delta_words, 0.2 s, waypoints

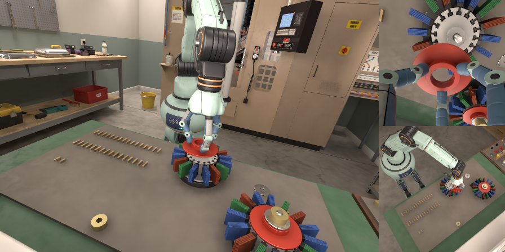R 60 249 467, 0 100 0, 93 0 -36, 47, tips 0 -30 146, 28 17 146, -27 16 146. Base. Camera 1208, 5 40 92, 99 -11 0

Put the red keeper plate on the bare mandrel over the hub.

R right 19 down 1 away 55 tipaway 1 close 15t500531484i463477476m537478476 B500500500
